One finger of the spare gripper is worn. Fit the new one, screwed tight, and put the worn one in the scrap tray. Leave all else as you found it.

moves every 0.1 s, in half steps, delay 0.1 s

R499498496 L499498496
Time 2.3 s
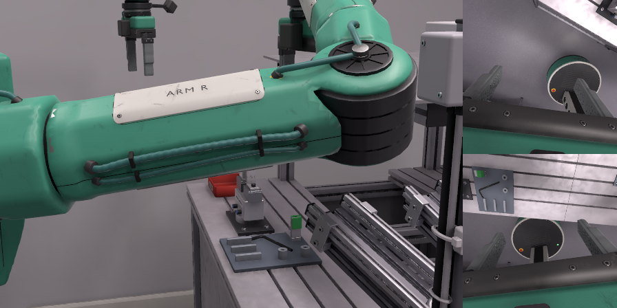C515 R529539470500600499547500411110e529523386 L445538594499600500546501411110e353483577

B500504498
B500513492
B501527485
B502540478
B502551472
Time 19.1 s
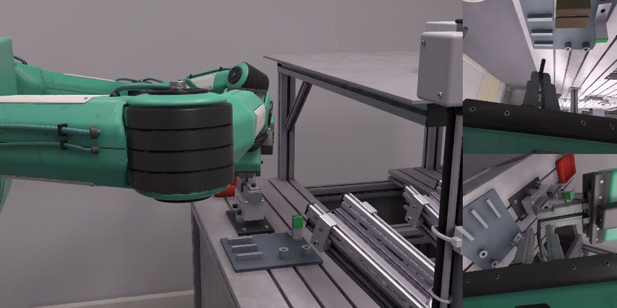C515 R507578518505565576504424564018e487532385 L506582524497576436600500495005e439559619

R497502505500500500500
hold
R498498501500500500482
hold
hold
hold
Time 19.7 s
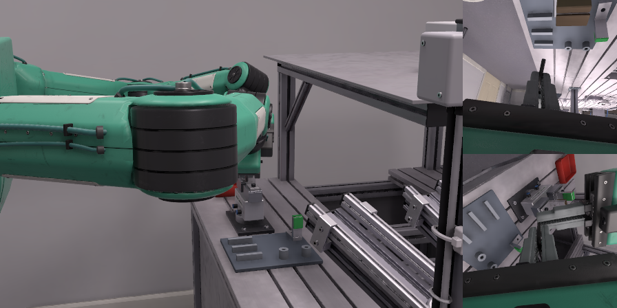C515 R507578519504565576504424564005e487532386 L506582524497577436600500495005e439559619

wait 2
L498498501500500500517
hold
R498498499
hold
L499482511
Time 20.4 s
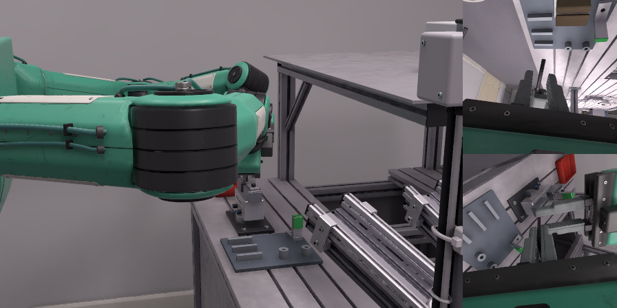C515 R507578519504565576504424564005e487532385 L506582524497577436600500495022e439559619

L501456533
R500490506493506506500 L493444564506498500500
R501474518483516513500 L477456598517494502500
R502466537469528523500 L465474622528490503500e451454555
R502472551457538533500 L460488635532490504500e446454554
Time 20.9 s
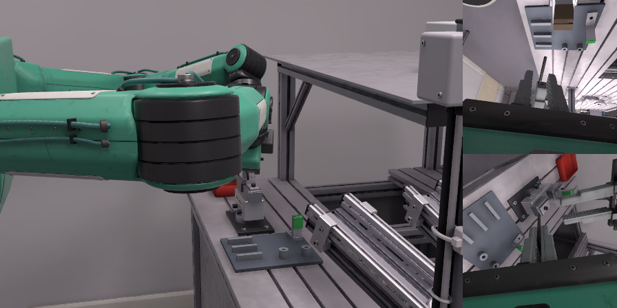C515 R508575521506570571514429569005e490524393 L503573539498581442600501498022e432551628

R503480557450548537500 L459496638535490505500e442460551
R503482555446552536500 L460502640535490505500e439466548
R504480553446556529500 L459500638535488505500
R502480553446558523500 L459498638534488503500
R503480549448556516500 L459496638534488501500
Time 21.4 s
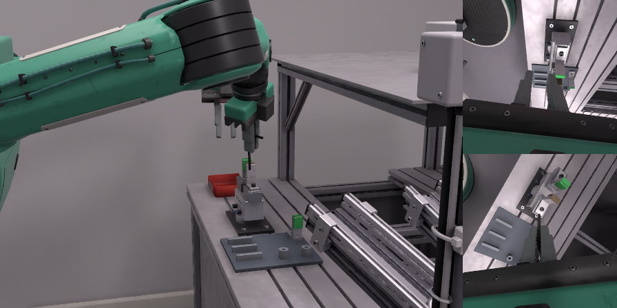C515 R509570535503596529563475574005e493505431 L493572575499595468600504509022e415542640

R501486543456550512500 L459496638535488501500
R502502529467536509500 L461496629534488501500
R499524513485518504500 L467494613530490502500e448482523
R500530500496506501500 L476502585523492502500
L484514554516496500500
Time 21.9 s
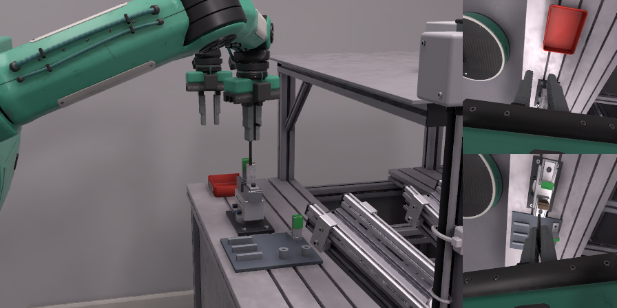C515 R510572543500600500585500553005e489503453 L483572608500600494598501519022e400538647

R499502496 L490520525508498500500
hold
L498500501
hold
hold
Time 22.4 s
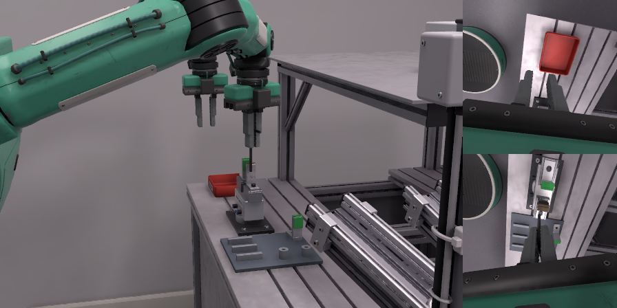C515 R510573543500600500585500553005e489503453 L482575613500600499598500521022e398539648

hold
hold
R499498496 L498498494
L500498494
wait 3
R501504496500496500500
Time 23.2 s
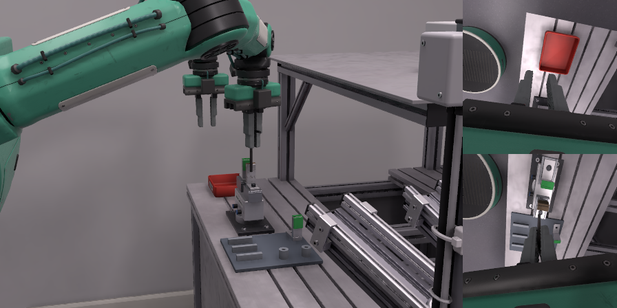C515 R510573543500600500585500553005e489503452 L482575613500600499598500521022e398539648

R504512493500492500500
R506518490500490500500
R506518490500490500500
R502518493500490500500
R501516496500492500500
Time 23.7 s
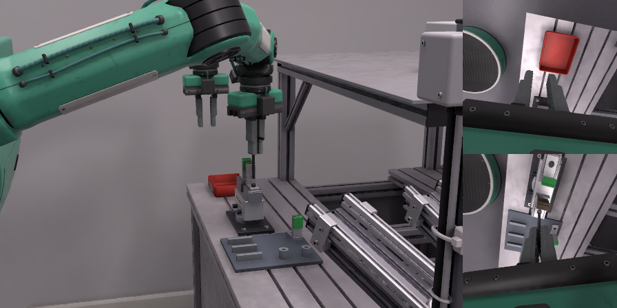C515 R512577542500600500580501560005e491506452 L482575613500600499598500521022e398539648

R498514499
R498510501
R498506499502498499500
R499504496500494500500
R499504498500484500500
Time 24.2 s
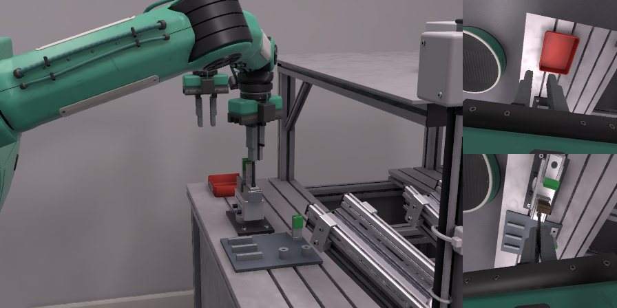C515 R511580542499600500578500563005e491507452 L482575613500600499598500521022e398539648

R501500498500470500500
R502500499500436500500
R502500501502404499500
R502500501501386498500
R501500502502382499500
